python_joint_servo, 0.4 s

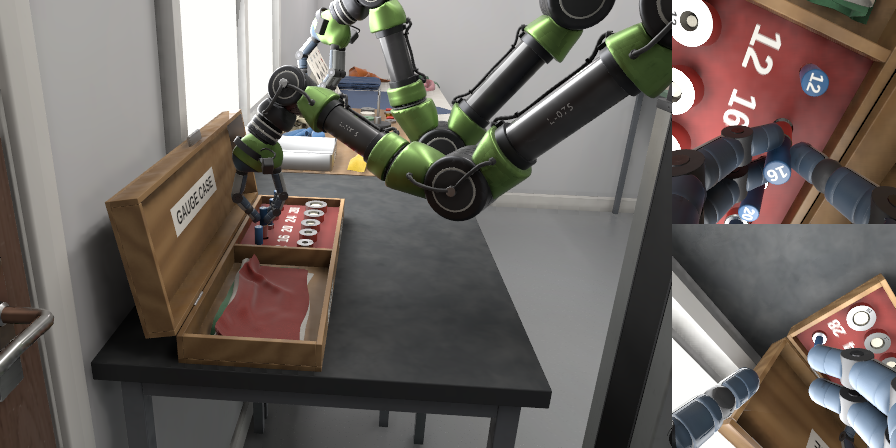R joints 7 30 131 -15 -105 -162, 576 -306 281, 31 0 -95, -80 54 -27, 30, tips 0 -24 145, 12 23 146, -12 23 147. L joints -30 37 77 -26 -87 -137, 649 -56 73, -4 -2 -100, 95 30 -5, 4, tips 0 11 145, 12 -9 146, -12 -11 146. Torso joints 588. Base. Camera 471 975 464, 3 -93 -36, -100 -5 3
right.servo_j([0.122, 0.525, 2.283, -0.270, -1.838, -2.835])
right.gripper.move(0.030)
right.move_thumb(0.000, -0.024, 0.145)
right.move_index(0.012, 0.023, 0.146)
right.move_middle(-0.012, 0.023, 0.147)
left.servo_j([-0.524, 0.653, 1.338, -0.462, -1.516, -2.399])
left.gripper.move(0.004)
left.move_thumb(0.000, 0.011, 0.145)
left.move_index(0.012, -0.009, 0.146)
left.move_middle(-0.012, -0.011, 0.146)
torso.move(0.588)
base.move(0.000, 0.000, 0.000)

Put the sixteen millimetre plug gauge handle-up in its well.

right.move_middle(-0.012, 0.022, 0.147)
left.servo_j([-0.524, 0.645, 1.328, -0.464, -1.499, -2.391])
left.gripper.move(0.000)
left.move_thumb(0.000, 0.005, 0.142)
left.move_index(0.012, -0.004, 0.144)
left.move_middle(-0.012, -0.004, 0.144)
